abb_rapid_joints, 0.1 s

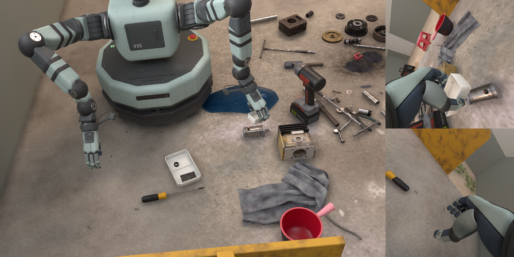R joints 117 36 40 110 36 28 -25, 543 -203 173, 6 0 -100, 100 0 6, 53, tips 13 6 104, 17 72 105, 3 72 105, -11 72 102. L joints 132 26 -24 132 2 41 -9, 348 419 125, -11 12 -99, -89 -46 4, 43, tips 14 -11 105, 17 -67 105, 4 -67 105, -10 -67 102. Torso joints 16. Camera 1550 200 1323, -70 -3 -72, 5 99 -9
T_ROB_R: MoveAbsJ [117.1,36.2,40.2,110.4,36.2,28.1,-24.8], vmax, fine, tool0;
T_ROB_R: g_MoveTo 52.8;
T_ROB_R: Set_thumb [12.5,6.3,104.0];
T_ROB_R: Set_index [17.3,71.6,104.7];
T_ROB_R: Set_middle [3.0,71.7,105.2];
T_ROB_R: Set_ring [-10.6,72.1,101.9];
T_ROB_L: MoveAbsJ [131.6,26.3,-23.5,132.2,2.3,41.3,-8.9], vmax, fine, tool0;
T_ROB_L: g_MoveTo 42.9;
T_ROB_L: Set_thumb [13.9,-11.4,104.6];
T_ROB_L: Set_index [16.9,-67.0,105.4];
T_ROB_L: Set_middle [3.6,-66.9,105.3];
T_ROB_L: Set_ring [-10.4,-66.9,102.2];
Set_torso [15.8];

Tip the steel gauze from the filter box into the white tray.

T_ROB_R: MoveAbsJ [117.2,36.2,40.2,110.4,36.3,28.0,-24.8], vmax, fine, tool0;
T_ROB_R: Set_thumb [12.4,6.0,104.0];
T_ROB_R: Set_index [17.8,71.2,104.6];
T_ROB_R: Set_middle [3.0,71.8,105.2];
T_ROB_L: MoveAbsJ [129.4,28.3,-27.5,130.5,2.8,43.9,-12.5], vmax, fine, tool0;
T_ROB_L: g_MoveTo 28.5;
T_ROB_L: Set_thumb [12.9,-29.4,101.6];
T_ROB_L: Set_index [17.5,-56.7,104.1];
T_ROB_L: Set_middle [3.2,-60.8,104.1];
T_ROB_L: Set_ring [-10.2,-65.0,101.4];
